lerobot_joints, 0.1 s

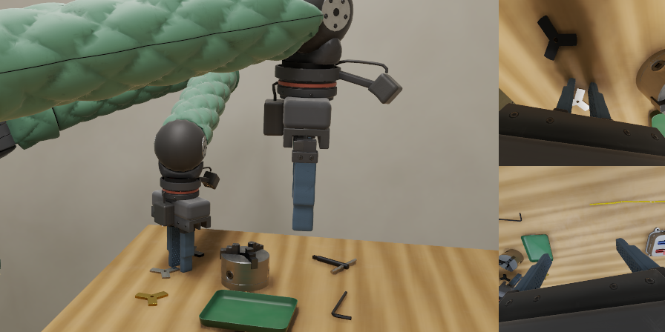R joints 129 58 -113 97 -69 98 -143, 748 -418 1090, 0 0 -100, 0 -100 0, 110. L joints 110 27 -105 125 102 -76 139, 551 -31 862, 0 0 -100, 71 -71 0, 23. Torso joints 479. Camera 728 -1157 1303, -5 97 -23, 100 6 2
{"right_j1.pos": 129.2, "right_j2.pos": 58.0, "right_j3.pos": -112.6, "right_j4.pos": 97.4, "right_j5.pos": -69.1, "right_j6.pos": 98.5, "right_j7.pos": -143.0, "right_grip.pos": 100, "left_j1.pos": 110.1, "left_j2.pos": 27.3, "left_j3.pos": -104.7, "left_j4.pos": 125.2, "left_j5.pos": 101.6, "left_j6.pos": -75.6, "left_j7.pos": 139.3, "left_grip.pos": 21, "t1.pos": 479.1}

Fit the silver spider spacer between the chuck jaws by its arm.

{"right_j1.pos": 129.2, "right_j2.pos": 58.0, "right_j3.pos": -112.6, "right_j4.pos": 97.4, "right_j5.pos": -69.1, "right_j6.pos": 98.5, "right_j7.pos": -143.0, "right_grip.pos": 100, "left_j1.pos": 110.0, "left_j2.pos": 27.5, "left_j3.pos": -104.7, "left_j4.pos": 125.2, "left_j5.pos": 101.5, "left_j6.pos": -75.4, "left_j7.pos": 139.4, "left_grip.pos": 8, "t1.pos": 479.0}
